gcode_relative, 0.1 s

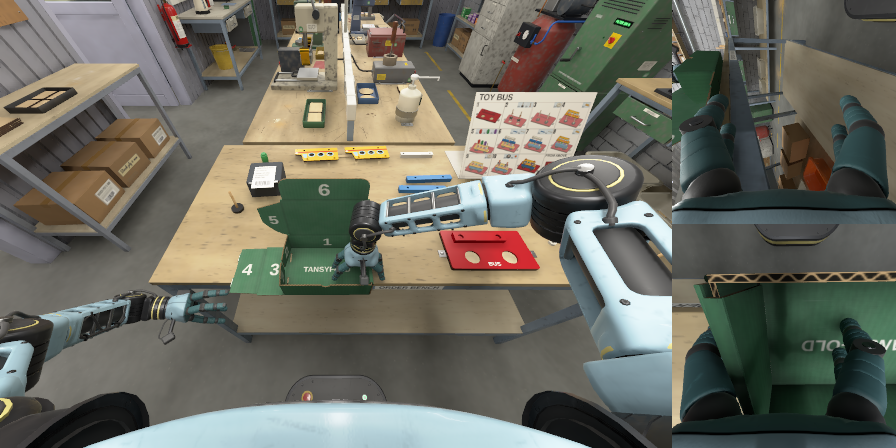R 415 -63 864, 0 0 -100, 0 100 0, 112, tips 19 -66 131, 19 66 131, -19 66 131, -19 -66 131. L 344 337 768, 12 -92 -37, -5 36 -93, 112, tips 19 66 131, 19 -66 131, -19 -66 131, -19 66 131. Base. Head 0 52. Camera 126 0 1443, 62 0 -78, 0 -100 0

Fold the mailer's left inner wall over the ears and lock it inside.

T2 G91 G1 X0.0 Y-10.0 Z2.3 A0.0 B0.0 C0.0 S91.1
T2 M100 (thumb) 0.0 -3.7 0.1
T2 M100 (index) 0.0 3.2 0.1
T2 M100 (middle) 0.0 3.6 0.1
T2 M100 (ring) 0.0 -3.5 0.1
